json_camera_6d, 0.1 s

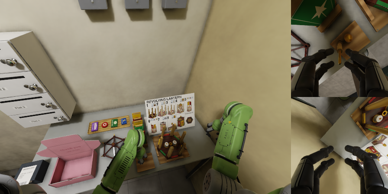R 419 229 657, 7 65 75, -86 -34 38, 26, tips 18 -21 146, 18 21 147, -18 21 147, -18 -21 147. L -49 385 688, 0 74 67, 85 36 -39, 26, tips 19 21 147, 18 -21 147, -18 -21 147, -18 21 147. Base. Camera 836, 0 -74 -67
{"right": {"position": [0.419, 0.229, 0.657], "rotation": [-0.501, 0.677, -0.538, -0.862, -0.340, 0.375], "gripper": 0.026, "thumb": [0.018, -0.021, 0.146], "index": [0.018, 0.021, 0.147], "middle": [-0.018, 0.021, 0.147], "ring": [-0.018, -0.021, 0.147]}, "left": {"position": [-0.049, 0.385, 0.688], "rotation": [0.531, -0.567, 0.630, 0.848, 0.357, -0.392], "gripper": 0.026, "thumb": [0.019, 0.021, 0.147], "index": [0.018, -0.021, 0.147], "middle": [-0.018, -0.021, 0.147], "ring": [-0.018, 0.021, 0.147]}, "base": [0.000, 0.000, 0.000]}

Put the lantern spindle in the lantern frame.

{"right": {"position": [0.419, 0.229, 0.657], "rotation": [-0.501, 0.677, -0.539, -0.862, -0.340, 0.375], "gripper": 0.026, "thumb": [0.018, -0.021, 0.147], "index": [0.018, 0.021, 0.147], "middle": [-0.018, 0.021, 0.147], "ring": [-0.018, -0.021, 0.147]}, "left": {"position": [-0.048, 0.392, 0.694], "rotation": [0.531, -0.570, 0.627, 0.848, 0.357, -0.392], "gripper": 0.027, "thumb": [0.019, 0.021, 0.147], "index": [0.018, -0.021, 0.147], "middle": [-0.018, -0.021, 0.147], "ring": [-0.018, 0.021, 0.147]}, "base": [0.000, 0.000, 0.000]}
